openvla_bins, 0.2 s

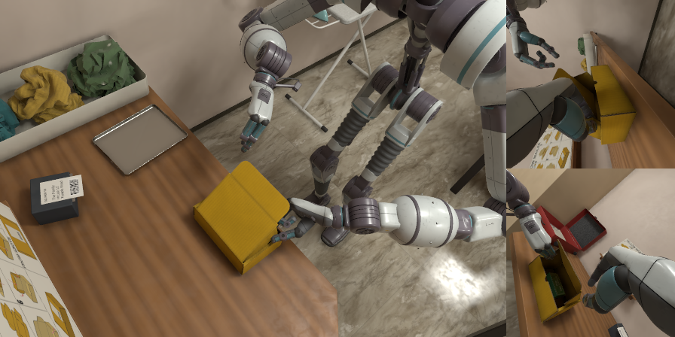R -22 -73 1143, -43 79 43, -3 46 -89, 8, tips 22 37 153, 24 78 155, 9 54 93. L 58 185 1122, -78 63 -1, 61 75 -24, 0, tips 22 -47 152, 25 -64 154, 9 -56 78. Base. Camera 1895, 10 -57 -82

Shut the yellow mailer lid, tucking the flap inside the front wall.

136 142 118 128 154 140 17 128 128 128 128 128 128 128 128 128 128 128 128 128 128 128 0 128 128 128 128 128 128 128 128 128 128 128 128
